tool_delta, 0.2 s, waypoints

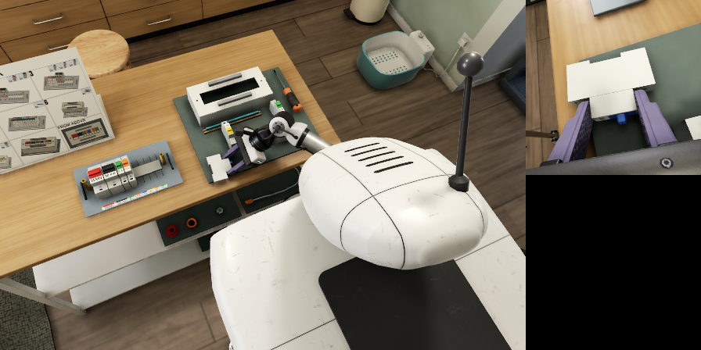R -24 1091 573, -67 70 -24, -34 0 94, 45. Base. Camera 1118, 7 89 44, 100 -8 0

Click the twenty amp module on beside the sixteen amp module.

R500500500500499500460 B500500500
